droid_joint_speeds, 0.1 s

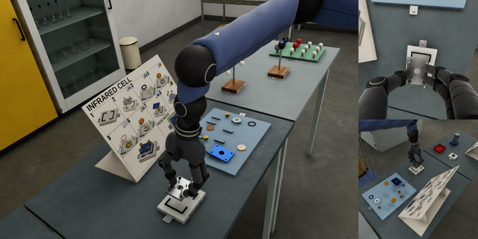R joints 98 -2 -97 77 -77 2 -9, 815 259 77, 15 9 -98, -99 4 -14, 32, tips 0 -27 177, 15 27 179, -15 27 178. Torso joints 623. Camera 491 718 684, 46 -69 -57, -86 -49 -10

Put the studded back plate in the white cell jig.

[0.16, -0.37, -0.50, -0.59, -0.02, 0.79, -0.09, 0.89, 0.000, 0.000, 0.000, 0.000, 0.000, 0.000, 0.000, 0.000, 0.000, -0.006]
